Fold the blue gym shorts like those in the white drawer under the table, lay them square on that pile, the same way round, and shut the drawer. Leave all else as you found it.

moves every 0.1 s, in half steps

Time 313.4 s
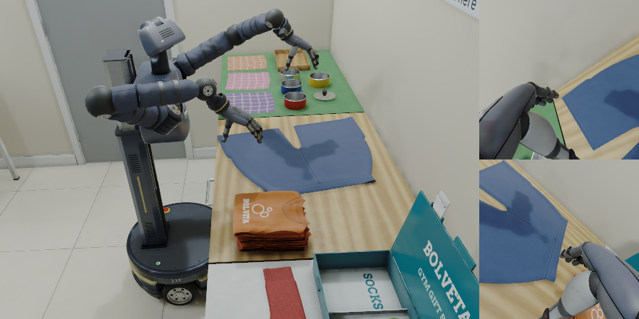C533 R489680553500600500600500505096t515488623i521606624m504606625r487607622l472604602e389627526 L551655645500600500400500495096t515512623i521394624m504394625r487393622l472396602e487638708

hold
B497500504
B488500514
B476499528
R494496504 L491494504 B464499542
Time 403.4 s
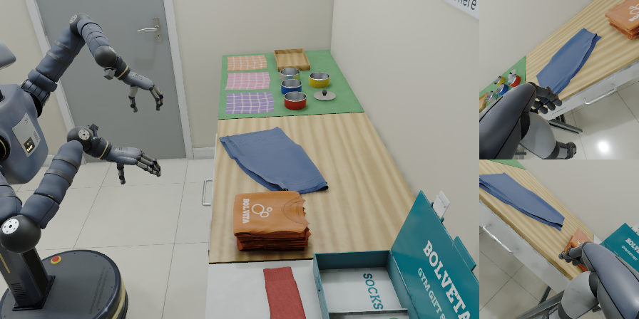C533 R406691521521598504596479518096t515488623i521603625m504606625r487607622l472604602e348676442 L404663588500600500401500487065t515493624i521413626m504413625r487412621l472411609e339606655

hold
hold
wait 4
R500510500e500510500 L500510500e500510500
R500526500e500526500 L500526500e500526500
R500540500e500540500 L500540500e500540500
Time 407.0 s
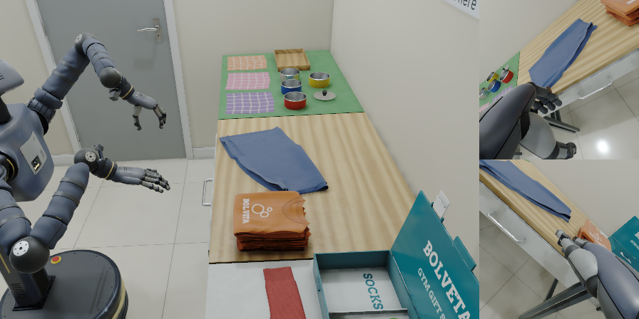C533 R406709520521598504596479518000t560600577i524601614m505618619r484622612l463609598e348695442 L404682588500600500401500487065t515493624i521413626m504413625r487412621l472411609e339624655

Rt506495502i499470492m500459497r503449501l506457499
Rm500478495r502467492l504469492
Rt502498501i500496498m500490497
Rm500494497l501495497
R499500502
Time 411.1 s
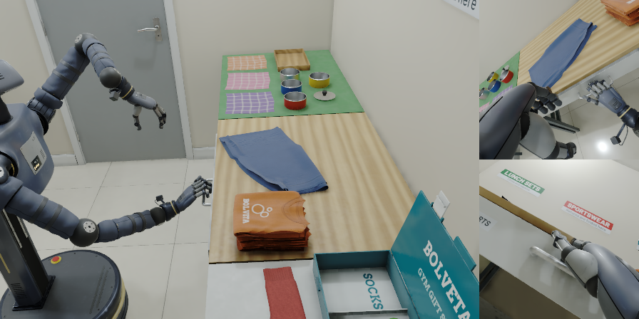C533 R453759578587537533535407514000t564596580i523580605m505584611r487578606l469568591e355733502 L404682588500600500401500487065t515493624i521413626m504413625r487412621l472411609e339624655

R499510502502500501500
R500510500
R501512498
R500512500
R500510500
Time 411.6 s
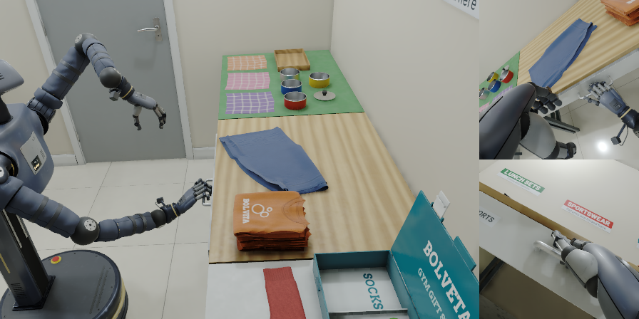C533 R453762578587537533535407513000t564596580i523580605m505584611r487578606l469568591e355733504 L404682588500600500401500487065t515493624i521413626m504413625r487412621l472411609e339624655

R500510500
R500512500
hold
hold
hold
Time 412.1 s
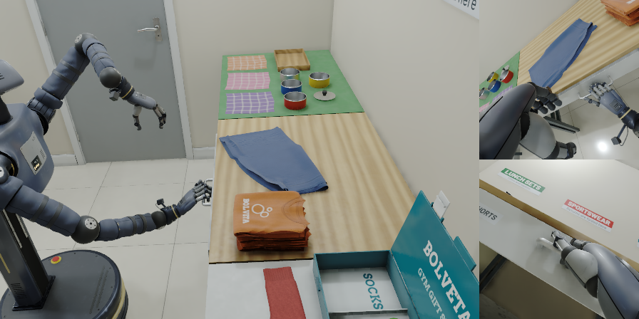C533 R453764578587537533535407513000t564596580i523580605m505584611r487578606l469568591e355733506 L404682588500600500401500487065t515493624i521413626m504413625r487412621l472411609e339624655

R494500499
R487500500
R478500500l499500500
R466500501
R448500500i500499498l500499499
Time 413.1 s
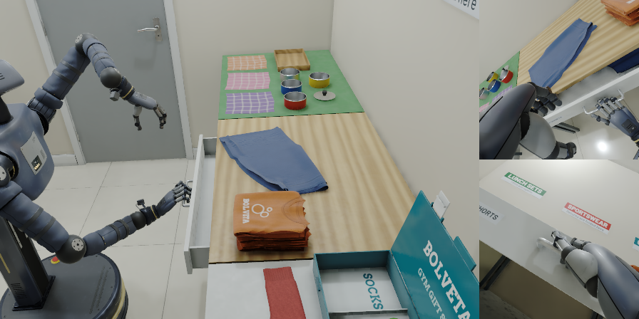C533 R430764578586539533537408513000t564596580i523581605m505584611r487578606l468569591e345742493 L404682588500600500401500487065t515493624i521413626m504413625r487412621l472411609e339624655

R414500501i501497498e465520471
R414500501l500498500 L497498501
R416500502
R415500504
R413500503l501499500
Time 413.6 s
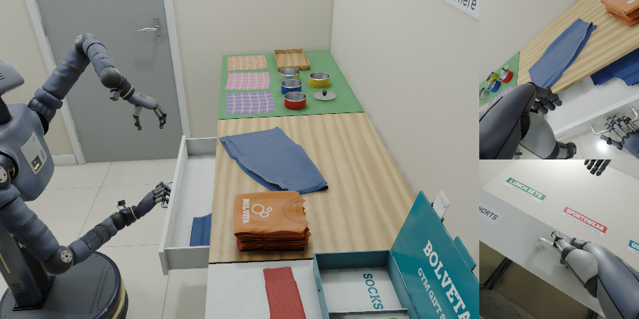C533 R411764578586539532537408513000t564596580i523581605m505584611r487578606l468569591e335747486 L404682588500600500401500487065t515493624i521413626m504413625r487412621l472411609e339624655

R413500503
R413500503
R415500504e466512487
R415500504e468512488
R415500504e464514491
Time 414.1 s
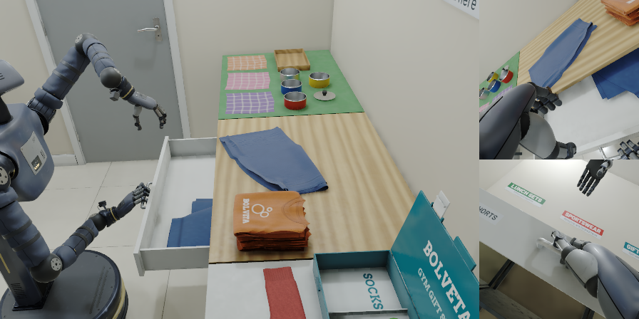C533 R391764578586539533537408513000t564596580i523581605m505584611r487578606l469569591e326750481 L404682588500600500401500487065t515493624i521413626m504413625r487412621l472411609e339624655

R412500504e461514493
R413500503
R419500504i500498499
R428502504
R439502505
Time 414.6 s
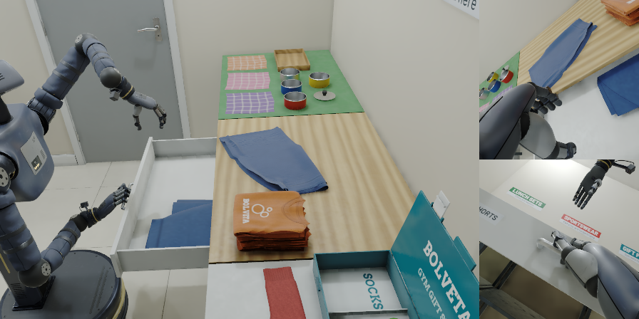C533 R372764578586539533537408513000t564596580i523580605m505584611r487578606l469569591e316753479 L404682588500600500401500487065t515493624i521413626m504413625r487412621l472411609e339625655

R446500504l500498500
R455500504
R462500503i501498499
R469502504
R473502504l500499500
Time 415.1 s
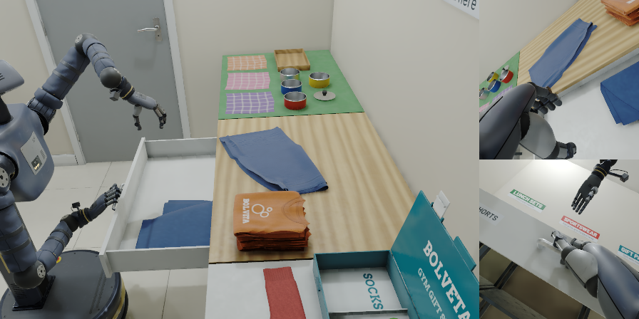C533 R365764578586539533536408513000t564596580i523580605m505584611r487578606l468568591e312754479 L404682588500600500401500487065t515493624i521413626m504413625r487412621l472411609e339625655

R478502504
R482502504
hold
R487500503
Ri502499499
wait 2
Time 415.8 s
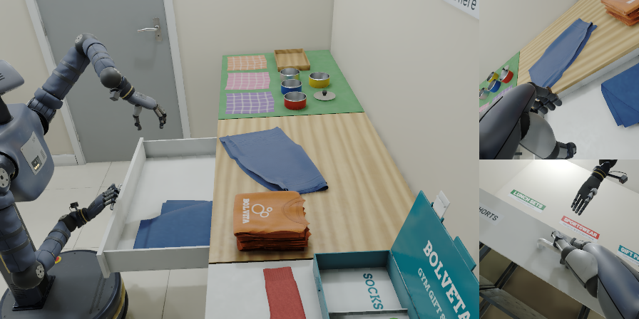C533 R363764578586539533536408513000t564596580i523580605m505584611r487578606l468568591e311754479 L404682588500600500401500487065t515493624i521413626m504413625r487412621l472411609e339625655

R491490504l501500500
R494478504
R494462504
R494450499499498497500i500499499e509494491
R491446491497490501500l499500500
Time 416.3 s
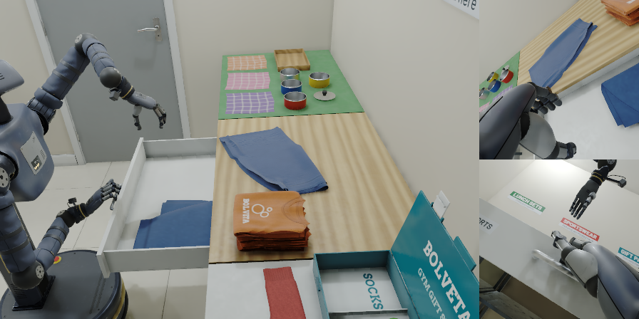C533 R362757578586538533536408513000t564596580i524579604m505584611r487578606l469568591e311754478 L404682588500600500401500487065t515493624i521413626m504413625r487412621l472411609e339624655

R493444483495482504500i499501501
R494444472496480507500
R493444465496480507500
R500448464495480506500
R513448466494482508500e533454440
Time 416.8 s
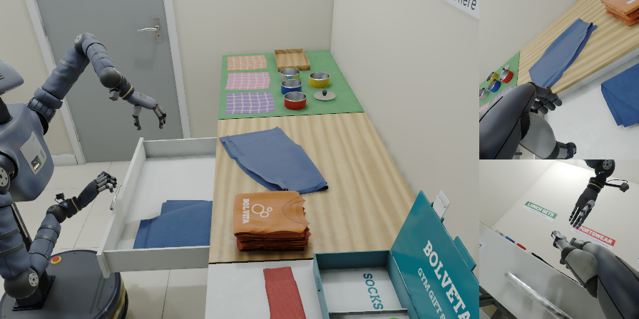C533 R360742571576545546538411524000t564596580i523580605m505584611r487578606l468568591e316746462 L404682588500600500401500487065t515493624i521413626m504413625r487412621l472411609e339624655

R524452467494484508500e538448443
R533454467494484508500e539444446
R538458470495488511500e536448456 L500500500500496500500
R539464473492494512500e537452467 L500500500500494500500t500501500
R544468475492498512500e538452474 L500500500500492500500
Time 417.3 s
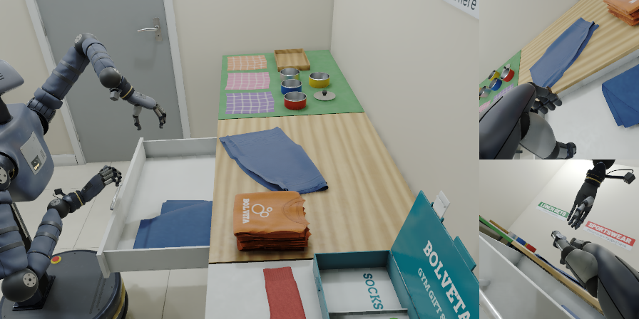C533 R369730563566555551543417535000t564596580i523580605m505584611r487578606l468568591e326731449 L404682588500600500401500485065t515493624i521413626m504413625r487412621l472411609e339624655

R550472476492500512500e540452480 L500500500500490500500i500499500m500499500r500499500
R555474476489502512500e539450482 L500500500500490500500
R557476477489502512500e538448483 L500500500500490500500t500501500
R557476480492500512500e538444483 L500498500500490500500
R557476480492500512500 L498500499500490500500l500499500
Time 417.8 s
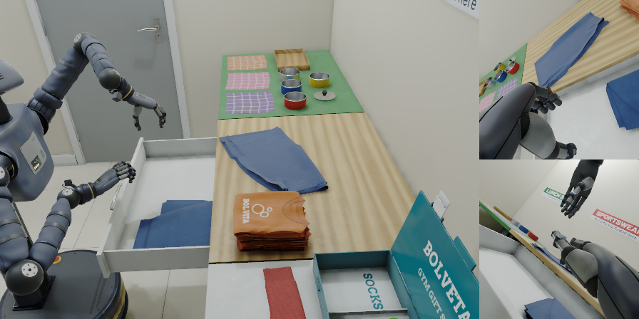C533 R383724557559567546552426542000t564596580i523580605m505584611r487578606l468568591e337717443 L404682588500600500403500475067t515494624i521412626m504412625r487412621l472411609e340623652

R557474477489500512500 L498500499500490500500
R554474478488500514500 L500498500500490500500
R554472478488498514500 L501498498500488500500
R552468477486494515500 L500500496500486500500
R551466475485494517500 L499502493500486500500
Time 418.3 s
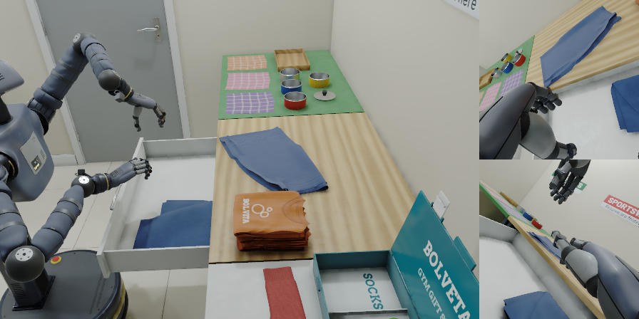C533 R398716550549579538560438551000t564596580i523580605m505584611r487578606l468568591e344699440 L404682587500600500406500465067t515494624i521412626m504412625r487412621l472410609e341621649

R549464474485494517500 L500502491500486500500
R550464472485494517500 L500502487500484500500
R550464472485494517500e513422497 L502504483500484500500
R549464474485494517500 L501504480500484500500
R548464477485494517500 L501504480500484500500
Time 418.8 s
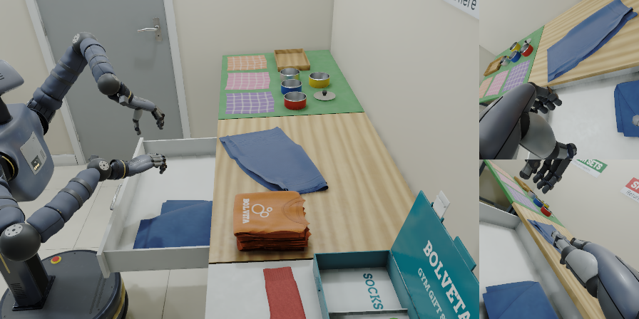C533 R412707542534590528565456563000t564596580i523580605m505584611r487578606l468568591e348679439 L404683583500600500413500451067t515494624i521412626m504412625r487412621l472410609e343620642

R546466481485494517500 L500504478500486500500
R545468483485494517500 L501504476500486500500
R545472487485492517500 L501504476500484500500
R542474492485492517500 L501506476500484500500
R541478499486490513500 L501506476500484500500
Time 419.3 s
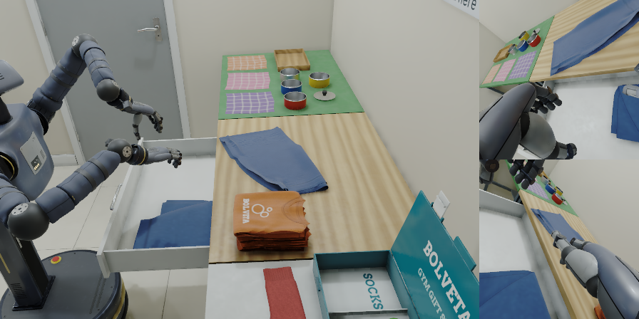C533 R424699537517597516566477572000t564596580i523580605m505584611r487578606l468568591e356669447 L404684577500600500421500439067t515494624i521412626m504412625r487412621l472410609e346619632

R539480502489486508500 L502506474500484500500
R537482503489482503500 L499506470500482500500
R537484503491480500500 L497506467501480498500e507496447
R537484503492478498500 L494508463503480499500
R534486504492478498500 L493508461503482499500
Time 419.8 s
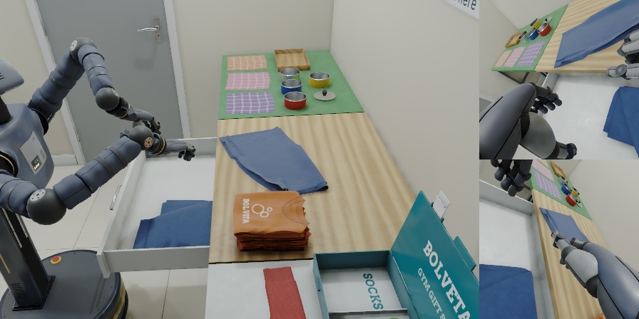C533 R434694538511599509553487584000t564596580i523580605m505584611r487578606l468568591e364667457 L404686568501600501433501426067t515494624i521412626m504412625r487412621l472410609e349619619

R534488504492478498500 L492510458500482500500
R533488506492478498500 L492510455500480500500e517520450
R531490505491478500500 L491512452501480498500e523530451
R531490505491480500500 L490512450501480498500e524536454
R527492505494480499500 L488510453500482500500e523536456
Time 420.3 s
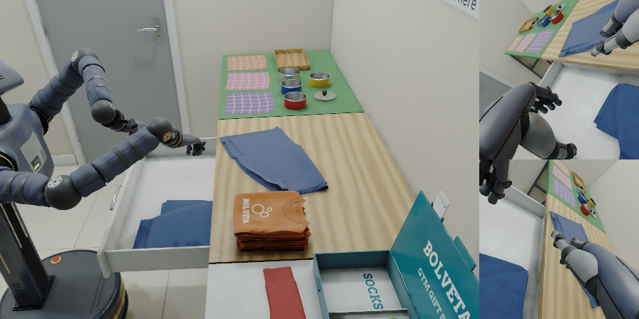C533 R443691539510599503534493594000t564596580i523580605m505584611r487578606l468568591e370665470 L401689556501600502448502415067t515494624i521412626m504412625r487412621l472410609e354625605

R522494505494482499500 L490510459500484500500e520536461
R518496505494486499500 L492508467500488500500e515530467
R513496505496490498500 L495506475500492500500e510522476
Le506512488
L497500496
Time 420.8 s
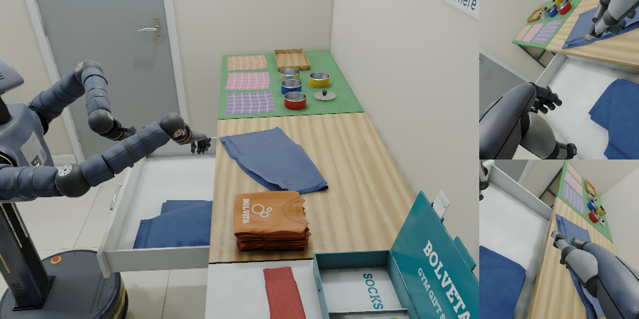C533 R448690539510599501523497597000t564596580i523580605m505584611r487578606l468568591e373664480 L400691548501600502457502410067t515494624i521412626m504412625r487412621l472410609e357632597

L498500499
hold
hold
Rt507491506i499503506m500501501
Rt512462524i499511516m500504504r500504505l501502503
Rt495432540i498521518m500514511r500513511l502511511
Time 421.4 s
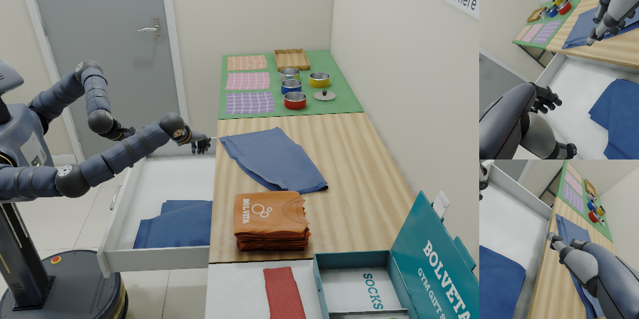C533 R448690539511599501523497597000t572584589i523585614m505586613r487580607l468569592e373664479 L399691548501600502457502410067t515494624i521412626m504412625r487412621l472410609e357632597

Rt457413537i498518511m500516511r500521513l503524513
Rt443430520i499511503m499515508r500518509l503531506
Rt460458503r500514504
Rt484481497m500504501l502508498
Rt492493498l501502499
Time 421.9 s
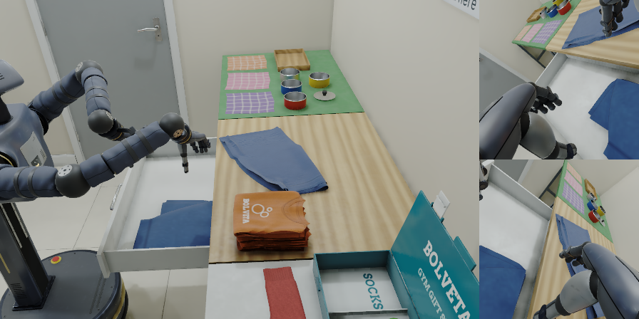C533 R448690539511599501523497597096t521490624i521605624m504606625r487606621l471603603e373664479 L399691548501600502456502410067t515494624i521412626m504412625r487412621l472410609e357632597

hold
B501500499
B508500495
Rt499500500 B521500487
R504504500 B536499477
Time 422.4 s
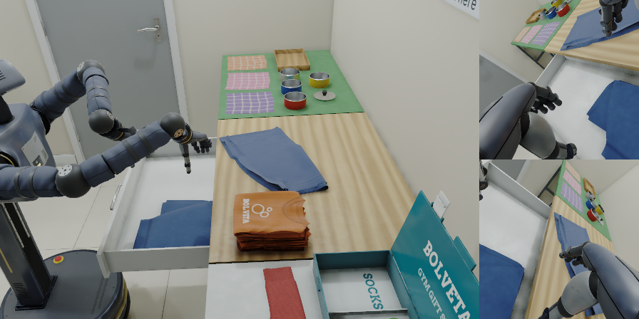C533 R450689537511599501525497597096t516488623i521605624m504606625r487607621l472604602e376664478 L402690546502600502455502411067t515494624i521412626m504412625r487412621l472410609e362632596

B548499469
R507508495 B555498465
B558498463
B556498465
B549499469
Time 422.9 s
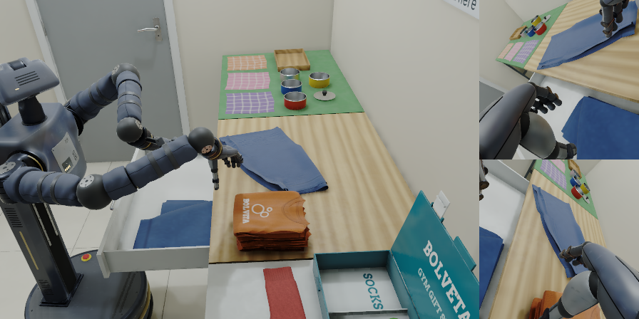C533 R476690513511599499537497593096t515488623i521605624m504606625r487607621l472604602e394664465 L430691528501600502444502417067t515494624i521412626m504412625r487412621l472410609e395632584

B539499475
R496496503 B527499483
R495494504 B512500493
B505500506
B508500519
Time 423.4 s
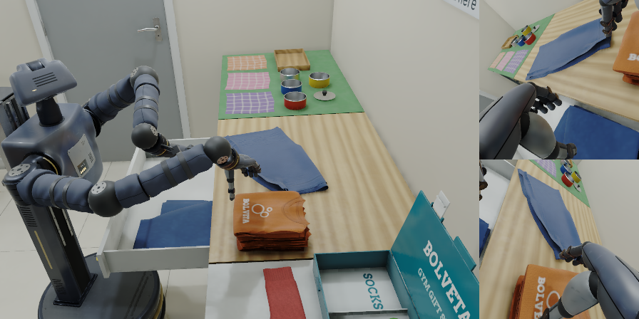C533 R487690503510599499542496591096t515488623i521605624m504606625r487607621l472604602e402664459 L441691521501600502440502420067t515494624i521412626m504412625r487412621l472410609e409632578

B517500533
L510504503 B525501546
R510508503 B531501557
L504502506500498500500 B535502564
B538502569
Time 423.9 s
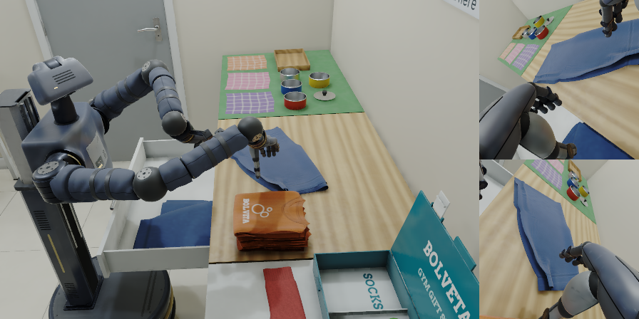C533 R507690534511599501525496597096t515488623i521605624m504606625r487607621l472604602e432664475 L459691543501600502456502410067t515494624i521412626m504412625r487412621l472410609e418632592

B540502572
R501500503 B540503573
B538503572
B535502565
B531502555
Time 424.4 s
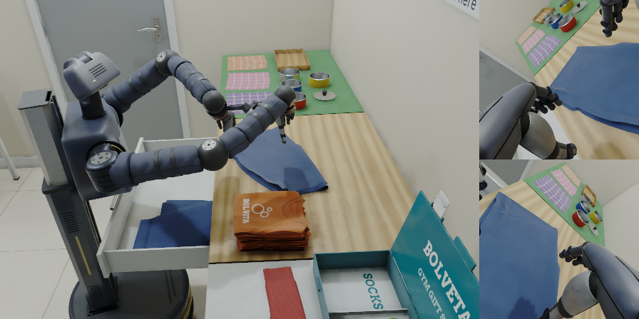C533 R527690585510599503498497600096t515488623i521605624m504606625r487607621l472604602e470664507 L479691580500600502481502402067t515494624i521412626m504412625r487412621l472410609e425632617

R496496494 B526501547
B519501535
L499498497 B512501521
R497498496
R496496494 L496498494
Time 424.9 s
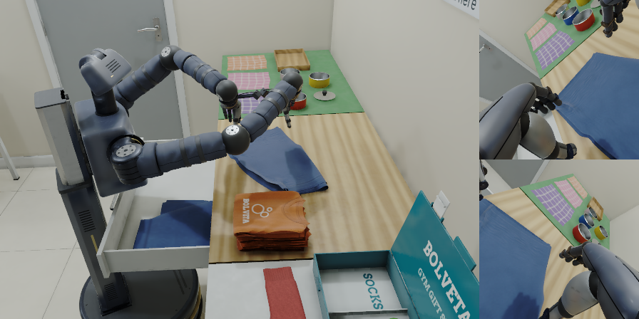C533 R532690607509599504486497599096t515488623i521605624m504606625r487607621l472604602e484664524 L484691597500600502493502400067t515494624i521412626m504412625r487412621l472410609e427632627

hold
L499498497500502500500
L501500503
hold
R500500500
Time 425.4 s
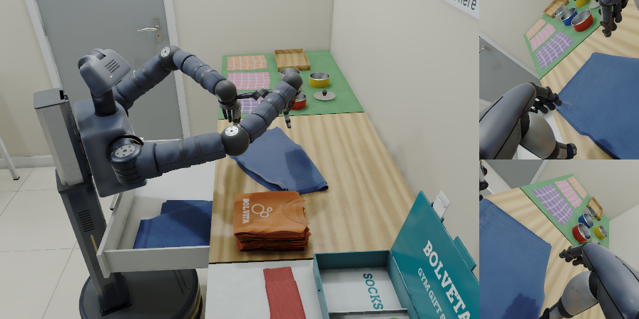C533 R532690606510599505487497599096t515488623i521605624m504606625r487607621l472604602e484664523 L484691596500600502492502400067t515494624i521412626m504412625r487412621l472410609e427632627

hold
hold
hold
R502508501t500501500m500499500r500499500l500499501 L502508501
R504516500t500503501i500498501m500497500r500497500 L503516499e511518505
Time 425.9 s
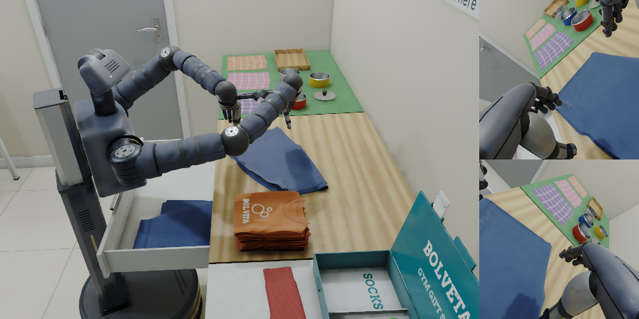C533 R532691606510599505487497599096t515489623i521605624m504606625r487606622l472604603e484664523 L484692596500600502492502400067t515494624i521412626m504412625r487412621l472410609e427632627

R508526502500502500500t500507502i500495502m500496500 L507526499e517532511
R510534503499502502500t500504501i500495501m500496500r500496500l500498501 L509532500e520540513
R510540503t500505501i500498500m499500500l500497501 L509538500e521544511
R513542502499502502500t500511502i500496501m500498501r500495500l500496502 L512542499i500499500m500499500e520546510
R513544500t500502500i500499500m500498500l500498501 L512542499e520548508
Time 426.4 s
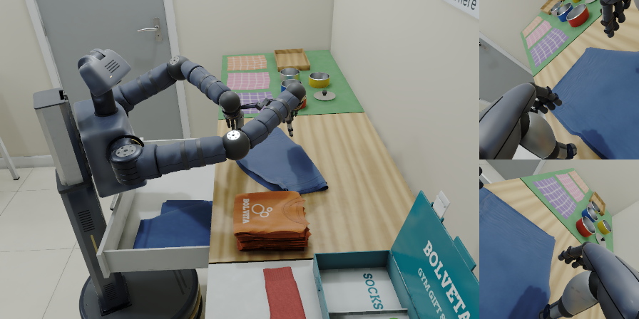C533 R535701606508600504488497599086t515500626i521599626m504602626r487600622l472599605e484669524 L487702596500600502492502400067t515494624i521412626m504412625r487412621l472410609e432643630

R513544502t500509501i500494501m500495500r500495500l500497502 L510542498e519548507
R513544502500502500500t500496498i500500499m500498499l500502499 L509544500e514542503
R513544502t500499499i500498499m500495500r500495500l500498501 L511544501e511536501
R513544502499502502500t500499499i500498499m500495500l500496502 L512542499e512538499
R513544502t500503500i500496500m500494501r500495500l500495502 L512542499e509536500
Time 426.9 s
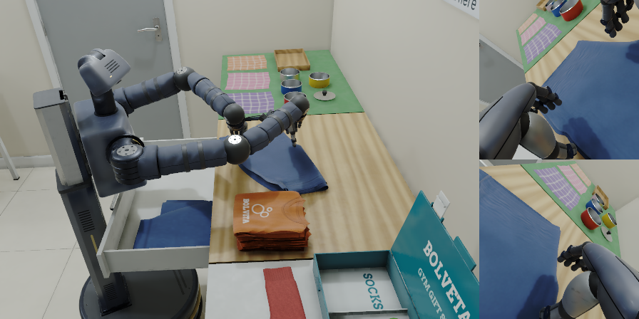C533 R538714607507600503490497599079t515500625i521594625m504594625r487593621l472595607e484674527 L490714596500600502492502400068t515494624i521412626m504412625r487412621l472410609e436655630

R510540503500502500500t500504500i500495500m500495500l500496501 L509540500e507532499
R508536502500502500500t500503500i500495500m500495500r500497500l500497501 L509534500t500501500r500499500l500499500e506534501
R506526501t500501500i500499500m500499500 L507526499e504526500
R506518501t500510500i500495500m500497500 L505520498e504518497
R504510500t500502500i500499500m500499500
